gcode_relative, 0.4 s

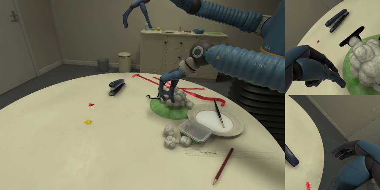R 874 127 338, 0 0 -100, 100 0 0, 116, tips 15 -27 139, 23 111 142, 6 111 142, -11 111 137. L 671 464 86, 0 -1 -100, -98 22 0, 8, tips 16 -25 144, 15 -61 142, 6 -34 81, -9 -32 70. Camera 692 1078 433, 13 -87 -48, -99 -16 2

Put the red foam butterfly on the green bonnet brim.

T2 G91 G1 X1.5 Y1.0 Z3.5 A0.4 B-0.2 C0.1 S7.9
